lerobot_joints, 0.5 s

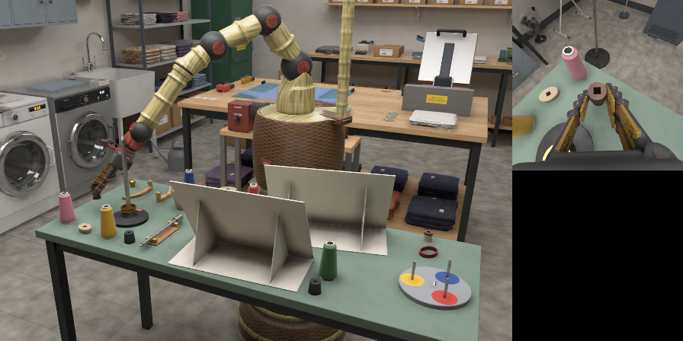R joints 22 37 65 39 84 -7 105, 778 -330 98, 54 -34 -77, -54 -84 0, 33. Torso joints 372. Base. Camera 1533 1287 805, -66 -67 -35, -71 70 1
{"j1.pos": 21.7, "j2.pos": 37.4, "j3.pos": 65.0, "j4.pos": 38.7, "j5.pos": 84.0, "j6.pos": -6.6, "j7.pos": 104.6, "grip.pos": 25, "t1.pos": 371.8, "forward.pos": 0.0, "left.pos": 0.0, "turn_left.pos": 0.0}

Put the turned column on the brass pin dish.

{"j1.pos": 22.2, "j2.pos": 26.2, "j3.pos": 53.3, "j4.pos": 60.3, "j5.pos": 86.7, "j6.pos": -2.8, "j7.pos": 97.4, "grip.pos": 18, "t1.pos": 371.8, "forward.pos": 0.0, "left.pos": 0.0, "turn_left.pos": 0.0}
